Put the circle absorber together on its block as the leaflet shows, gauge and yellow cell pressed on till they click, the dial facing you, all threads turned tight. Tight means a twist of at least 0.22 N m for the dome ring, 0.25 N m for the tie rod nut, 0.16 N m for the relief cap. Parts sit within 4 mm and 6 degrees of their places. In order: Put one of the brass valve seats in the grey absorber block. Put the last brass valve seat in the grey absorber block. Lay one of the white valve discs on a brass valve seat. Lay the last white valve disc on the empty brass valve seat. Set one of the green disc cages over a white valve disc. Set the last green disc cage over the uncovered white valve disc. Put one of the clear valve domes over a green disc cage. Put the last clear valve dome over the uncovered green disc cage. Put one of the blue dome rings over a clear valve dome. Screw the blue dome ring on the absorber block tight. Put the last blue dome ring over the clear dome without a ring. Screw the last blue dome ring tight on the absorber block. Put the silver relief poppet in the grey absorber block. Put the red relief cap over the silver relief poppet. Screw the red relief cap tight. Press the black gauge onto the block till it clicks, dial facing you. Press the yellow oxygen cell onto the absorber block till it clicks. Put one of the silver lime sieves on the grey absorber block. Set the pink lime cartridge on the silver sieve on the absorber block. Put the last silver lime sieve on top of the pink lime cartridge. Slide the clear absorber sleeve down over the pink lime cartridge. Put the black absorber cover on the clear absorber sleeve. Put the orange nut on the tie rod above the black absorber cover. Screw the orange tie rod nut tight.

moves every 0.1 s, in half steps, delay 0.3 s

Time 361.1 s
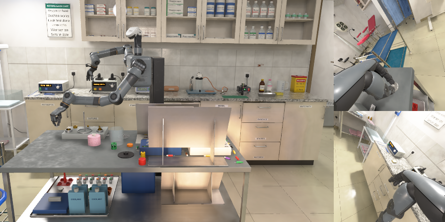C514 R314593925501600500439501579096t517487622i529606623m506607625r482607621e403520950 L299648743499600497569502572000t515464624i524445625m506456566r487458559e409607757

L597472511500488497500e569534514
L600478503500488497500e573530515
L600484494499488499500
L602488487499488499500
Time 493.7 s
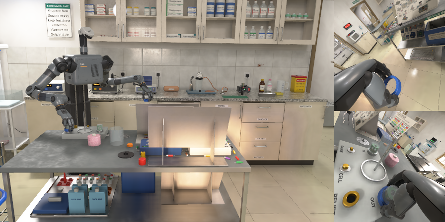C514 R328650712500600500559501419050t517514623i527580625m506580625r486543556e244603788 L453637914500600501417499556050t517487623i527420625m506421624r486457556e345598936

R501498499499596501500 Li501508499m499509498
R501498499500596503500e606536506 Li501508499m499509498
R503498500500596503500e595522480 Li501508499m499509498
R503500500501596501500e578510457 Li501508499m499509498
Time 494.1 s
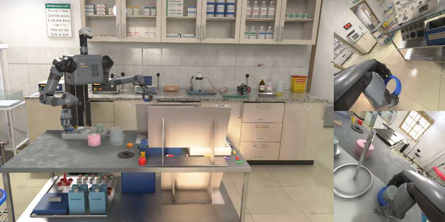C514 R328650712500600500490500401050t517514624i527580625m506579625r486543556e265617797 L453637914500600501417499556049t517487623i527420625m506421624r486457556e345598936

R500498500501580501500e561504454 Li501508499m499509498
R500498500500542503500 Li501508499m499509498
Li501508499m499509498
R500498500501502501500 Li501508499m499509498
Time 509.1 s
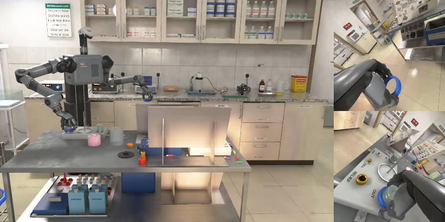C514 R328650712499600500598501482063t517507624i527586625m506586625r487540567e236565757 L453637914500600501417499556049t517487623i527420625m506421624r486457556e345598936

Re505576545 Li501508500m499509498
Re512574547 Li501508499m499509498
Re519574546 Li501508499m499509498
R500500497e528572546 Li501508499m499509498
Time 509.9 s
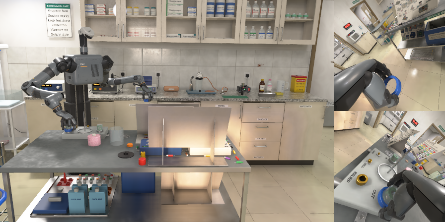C514 R328650712499600500598501482063t517507624i527586625m506586625r487540567e240592773 L453637914500600501417499556049t517487623i527420625m506421624r486457556e345598936

Re559554538 Li501508499m499509498
Re566548536 Lt501484498i501508499m499509498
Re567542532 Li501508500m499509498
Re548526520 Li501508500m499509498
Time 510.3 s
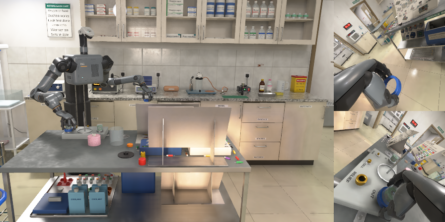C514 R328650712500600499598500482063t517507624i527586625m506586625r487540567e253609785 L453637914500600501417499556049t517487623i527420625m506421624r486457556e345598936

Li501508499m499509498
Li501508499m499509498
Li501508499m499509498
Li501508499m499509498
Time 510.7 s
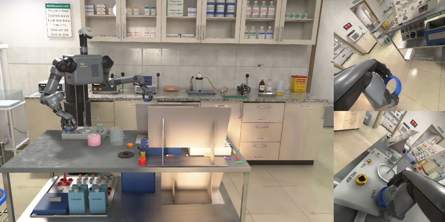C514 R328650712500600500598500482063t517507624i527586625m506586625r487540567e263615790 L453637914500600501417499556050t517487623i527420625m506421624r486457556e345598936

R500500500 Li501508499m499509498
R500500500500498500500 Li501508499m499509498
R500500500500494500500 Li501508499m499509498
R500500500500494500500 Li501508499m499509498
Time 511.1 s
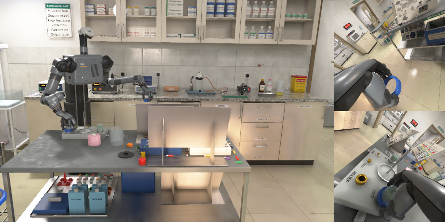C514 R328650712500600500598500482063t517507624i527586625m506586625r487540567e263615790 L453637914500600501417499556049t517487623i527420625m506421624r486457556e345598936

R500500500500494500500 Li501508499m499509498
R500500500500492500500 Lt500483498i501508500m499509498
R500500500500488500500 Li501508500m499509498
R497500500501462501500 Li501508499m499509498
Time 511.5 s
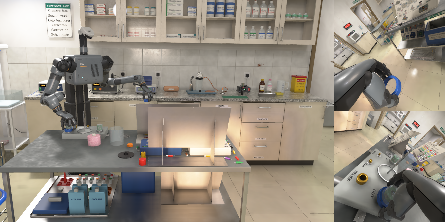C514 R328650712500600500599500486063t517507624i527586625m506586625r487540567e262614789 L453637914500600501417499556049t517487623i527420625m506421624r486457556e345598936

R497500500501432501500 Li501508499m499509498
R499500499501418501500e507472421 Lt502483498i501508499m499509498
R501500499501416501500t500502500i500497500m500497500 Li501507499m499509498
R501500499500414500500t500505500i500495500m500495500 Li501507499m499509498
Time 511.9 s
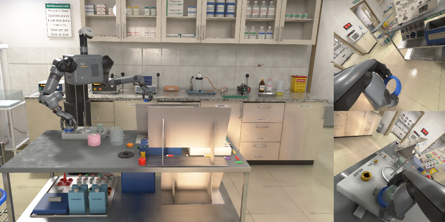C514 R328650712499600500599501516063t517507624i527586625m506586625r487540567e261611780 L453637914500600501417499556049t516487623i527421625m506421624r486457556e345598936

R500498500501416499500m500495500e517460422 Li501507499m499509498
R501498501501416499500t500504500i500495500m500495500e507440415 Li501508499m499509498
R500500500501424501500t500504500i500495500m500495500e503430417 Li501508500m499509498
R497500497501456501500t500499500i500495500m500495500 Li501508500m499509498
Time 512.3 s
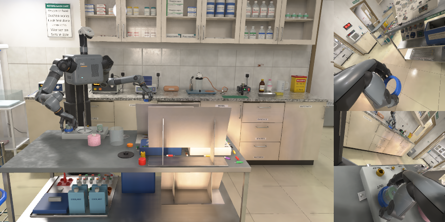C514 R328650712499600500569501572055t517511624i527582625m506582625r487540567e265604763 L453637914500600501417499556050t516487623i527420624m506421624r486457556e345598936

R499498499500490500500t500502500i500499500m500498500 Li501508499m499509498
R499498499500504500500t500508499i500496499m500495498r500500498 Li501508499m499509498
R499500499500514500500t500515498i500493499m500493498r500500497 Li501508499m499509498
R499500499500546500500t501515498i499492499m500492498 Li501507499m499509498
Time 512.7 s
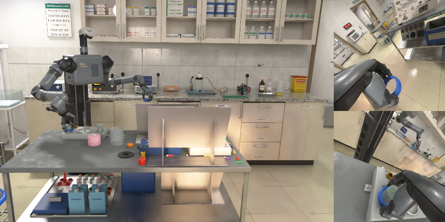C514 R328650712499600500539500592052t517511624i527580625m506579625r487540567e265595753 L453638914500600501417499556050t516487623i527420625m506421624r486457556e345598936

R500500500500578500500t501516498i499490499m500490498r500500497 Li501507499m499509498
R499500501499590499500t501515498r500500497 Li501507499m499509498
R499500501499594499500r500500497 Li501508500m499509498
R497500500500594500500t502515498r500500497 Li501508500m499509498
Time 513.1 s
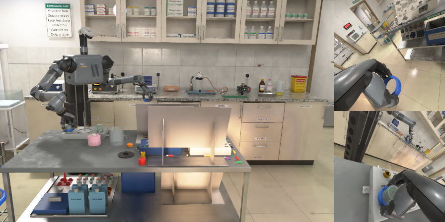C514 R328650712499600500560501580050t517514623i527580624m506580625r487540564e262596755 L453637914500600501417499556050t516487623i527420625m506421624r486457556e345598936

R497500500500592500500 Li501508499m499509498
R499500501499594501500r500501497 Li501508499m499509498
R499500501497594500500 Li501508499m499509498
R499500501497594500500e516540588 Li501507499m499509498
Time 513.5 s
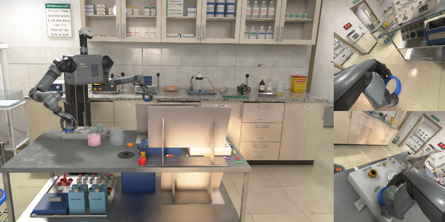C514 R328650712499600501599501513050t517514623i527579625m506579625r487540560e250602774 L453637914500600501417499556050t516487623i527420625m506421624r486457556e345598936

R499500501500594500500r500501499 Li501507499m499509498
R499500501500594500500 Li501507499m499509498
R499500501499594501500e580546579 Li501508500m499509498
R499500501499594501500e578536560 Li501508500m499509498
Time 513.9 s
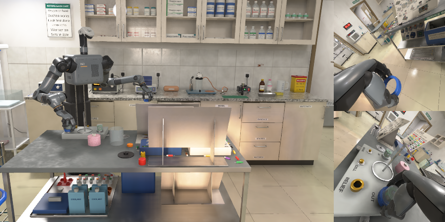C514 R328650712499600501583501444049t517514623i527580625m506579625r487542557e253610793 L453637914500600501417499556050t516487623i527420625m506421624r486457556e345598936

R500500503499586501500e542516520 Li501508499m499509498
R500498503499554501500e511504497 Li501508499m499509498
R499498501499520501500 Li501508499m499509498
Li501507499m499509498
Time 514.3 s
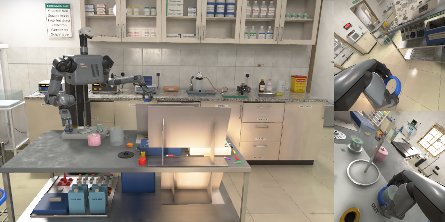C514 R328651712499600501529501404049t517514623i527580625m506579625r487542557e266617804 L453638914500600501417499556050t516487623i527420625m506421624r486457556e345598936

Li501507499m499509498
Rt501512499i499493500m500493499r500501499 Li501507499m499509498
R499498501500498500500t500504500i500498500m500497500r500501500 Li501508500m499509498
R499498501500494500500t500499500i500501500m500501500r500499500 Li501508500m499509498
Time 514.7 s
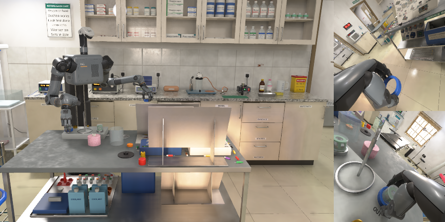C514 R328650712499600500520500402049t517514623i527580625m506579625r487542557e266618804 L453637914500600501417499556050t516487623i527420625m506421624r486457556e345598936

R499500501500492500500t500499500i500501500r500499501 Li501508499m499509498
R499500501500494500500t500498500i500501500m500502500 Li501508499m499509498
R500500500500494500500t500498500i500502500m500502500 Li501508499m499509498
R500500500500488500500t500495500i500505500m500506500r500500501 Li501507499m499509498
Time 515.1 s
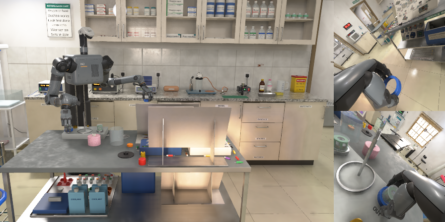C514 R328650712499600500523500403052t518512624i527581625m506581625r487542557e266617803 L453637914500600501417499556050t516487623i527420625m506421624r486457556e345598936

R500500500500460500500r500499505 Li501507499m499509498
R500500500500432500500t499497500i500502500m500503500r500499505 Li501507499m499509498
R499500499500418500500r500499506 Li501508500m499509498
R497498497501416499500t499504500i500498500m500497500r500499505 Li501508500m499509498
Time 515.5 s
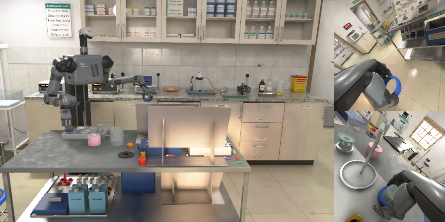C514 R328650712499600500539500408061t518508624i527586625m506586625r487541559e261615801 L453638914500600501417499556050t516487623i527420625m506421624r486457556e345598936

R499498499501416499500t500506500i500496500m500495500 Li501508499m499509498
R500498500501414499500i500496500m500495500r500500502 Li501508499m499509498
R500498500501414499500t500504500i500495500m500495500e477444419 Li501508499m499509498
R500498497501422499500t500504500i500495500m500499500 Li501507499m499509498
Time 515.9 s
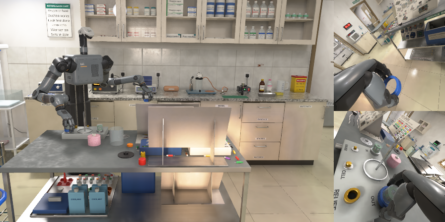C514 R328651712498600500585501448058t517510624i527584625m506584625r487540566e245604787 L453637914500600501417499556050t516487623i527420625m506421624r486457556e345598936

R500498500501454499500i500501500 Li501507499m499509498
R500498500501488499500i500499500m500497499 Li501507499m499509498
R500500500500504500500t500509499i500496499m500494498r500500498 Li501508500m499509498
R500500500500512500500t501515498i499492499m500491498r500500497 Li501508500m499509498
